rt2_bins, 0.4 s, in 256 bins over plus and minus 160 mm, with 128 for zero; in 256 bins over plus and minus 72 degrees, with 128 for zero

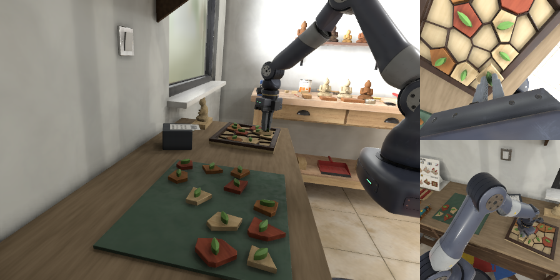R 465 -285 78, 0 1 -100, -63 -78 0, 12. Base. Camera 424 788 344, 24 -92 -30, -96 -26 5

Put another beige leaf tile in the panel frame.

0 127 124 122 128 128 129 255 128 128 128
